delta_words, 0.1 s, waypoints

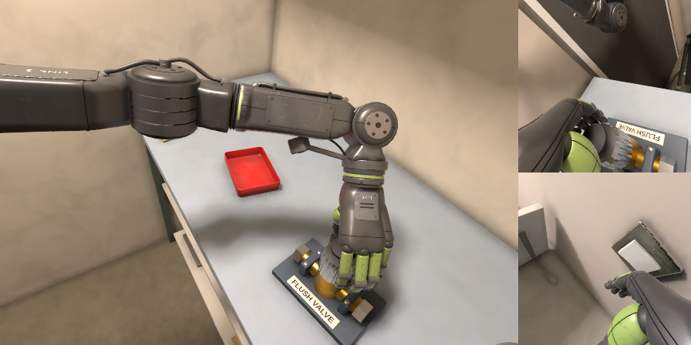R 284 147 103, 61 7 79, 78 -25 -58, 96, tips 15 -12 123, 21 106 124, 4 106 125, -13 107 122, -28 104 102. L 157 434 268, 0 100 0, 3 0 100, 67, tips 15 -6 125, 21 -88 126, 4 -88 125, -12 -88 122, -27 -90 109. Camera 1359, 4 67 74, 100 -6 0

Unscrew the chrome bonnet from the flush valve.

R right 0 tipaway 0 L right 1 down 1 close 1t500500500i500500500m500500500r500500500l500501500
